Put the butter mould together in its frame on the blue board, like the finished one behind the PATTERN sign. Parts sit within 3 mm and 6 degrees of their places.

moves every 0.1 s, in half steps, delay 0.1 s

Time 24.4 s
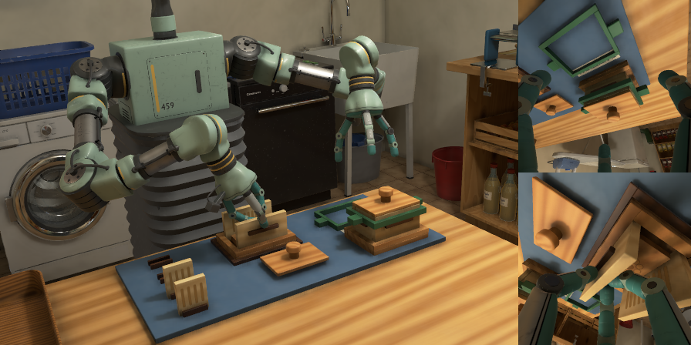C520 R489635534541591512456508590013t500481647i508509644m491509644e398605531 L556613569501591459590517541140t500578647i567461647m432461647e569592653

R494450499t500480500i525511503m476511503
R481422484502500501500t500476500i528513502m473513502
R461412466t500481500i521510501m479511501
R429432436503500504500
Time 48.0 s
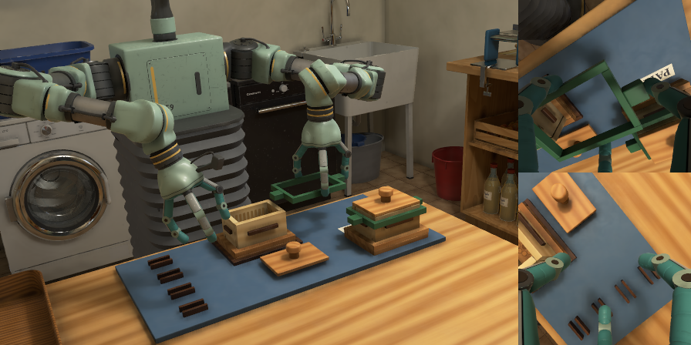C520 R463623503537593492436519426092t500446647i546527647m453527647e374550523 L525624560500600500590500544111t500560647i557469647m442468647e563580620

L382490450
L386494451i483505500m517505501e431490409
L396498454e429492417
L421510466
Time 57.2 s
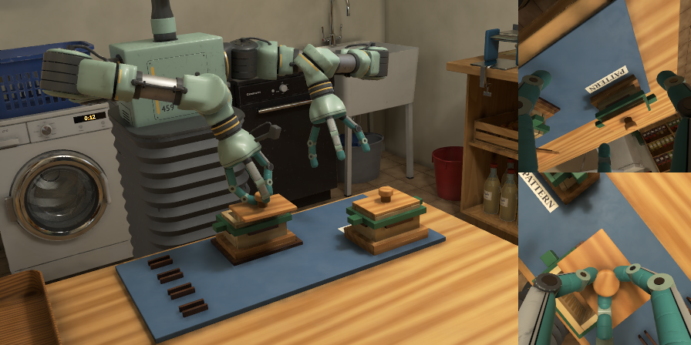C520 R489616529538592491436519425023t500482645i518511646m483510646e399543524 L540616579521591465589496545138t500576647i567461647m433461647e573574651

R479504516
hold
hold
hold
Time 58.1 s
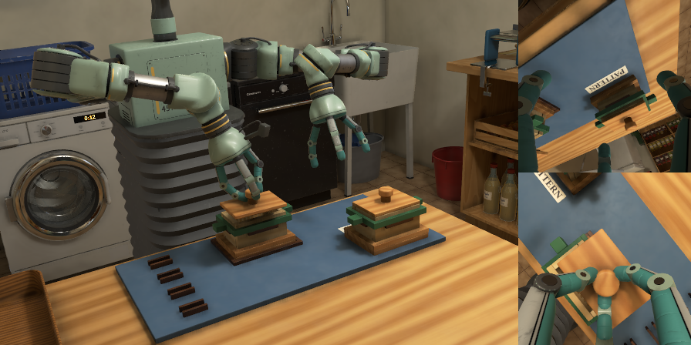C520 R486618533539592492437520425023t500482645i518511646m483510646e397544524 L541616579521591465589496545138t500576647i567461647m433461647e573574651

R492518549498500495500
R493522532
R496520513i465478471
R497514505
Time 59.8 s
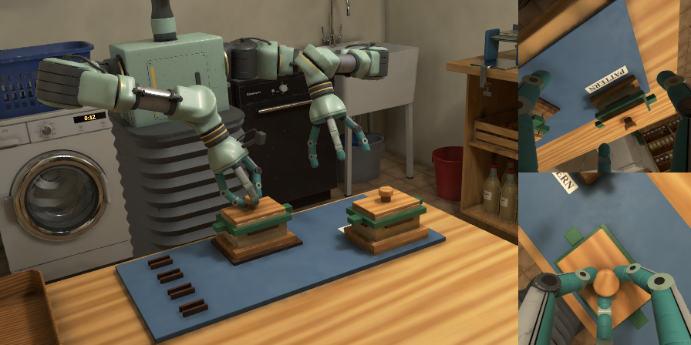C520 R485625542542590491438521425028t500480646i520512647m481511646e399548523 L541616579521591465589496545138t500576647i567461647m433461647e573574651

R497494501t500497500i502501500m498501500
R496490500t500491500i506503500m494504500
R487476500498500499500t500482500i514508500m484509500
R474462499497500501500t500476501i520511500m479512500
R448446493495500502500t500473500i523513500m476514500
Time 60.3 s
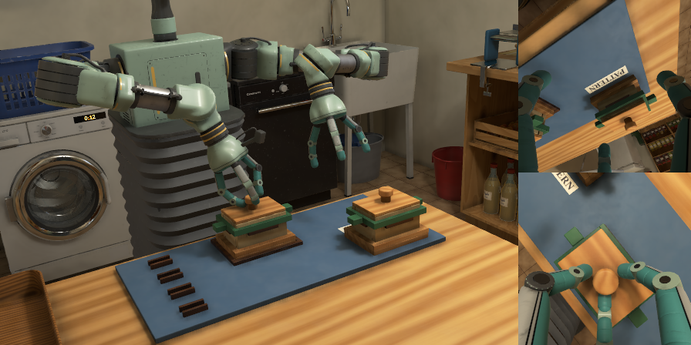C520 R485624542542590491438521424042t500471646i525515647m475515646e398547523 L541616579521591465589496545138t500576647i567461647m433461647e573574651

R423436489492502503500t500477500i520512500m480511500e431444509
R402432486489504504500e411438514
R396432485488504506500
R396436485488502506500
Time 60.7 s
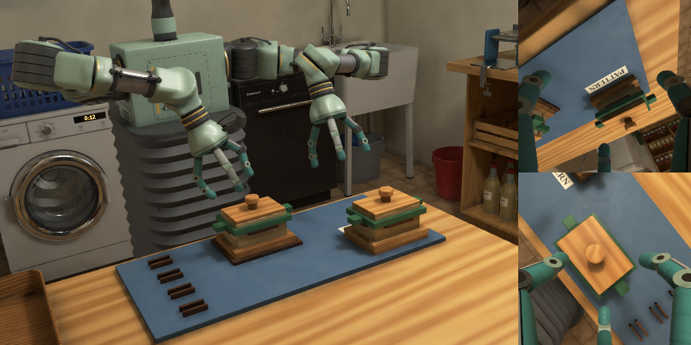C520 R473613540541590486437517424099t500442646i549528647m450528647e386538525 L541616579521591465589497545138t500576647i567461647m433461647e573574651

R402438486490502506500
R421450488493502505500i501500500
R444464493496502505500
R470480497
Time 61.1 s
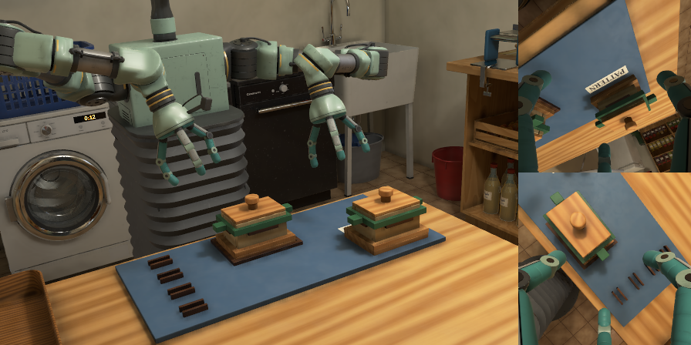C520 R454602537537590479435509424103t500440646i551530647m448529647e366529530 L540616579521591465589496545138t500576647i567461647m433461647e573574651

hold
hold
R499498502
hold
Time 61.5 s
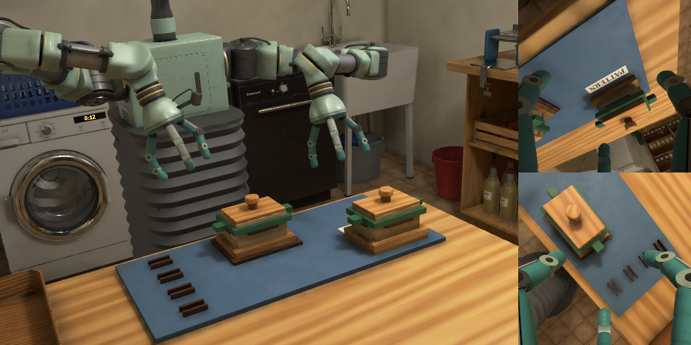C520 R452600536537591479435508425103t500440646i552530647m448529647e365529531 L540616579521591465589496545138t500576647i567461647m433461647e573574651

hold
R497498501
hold
hold
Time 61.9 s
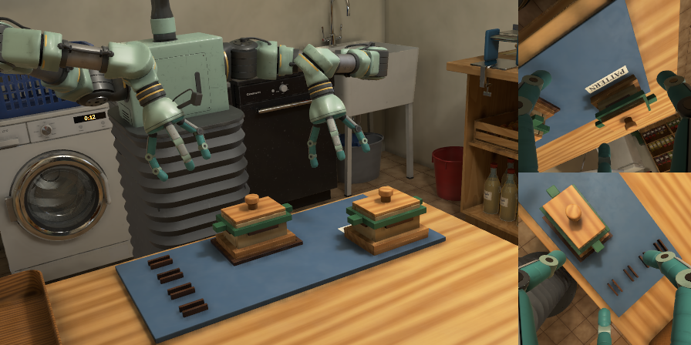C520 R452600536536591479435508425103t500440646i552530647m448529647e365529531 L540616579521591465589496545138t500576647i567461647m433461647e573574651

hold
hold
hold
hold
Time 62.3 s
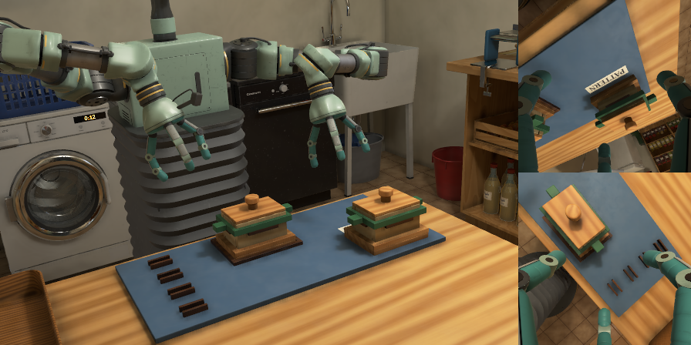C520 R452600536536591479435508425103t500440646i552530647m448529647e365529531 L540616579521591465589496545138t500576647i567461647m433461647e573574651

done
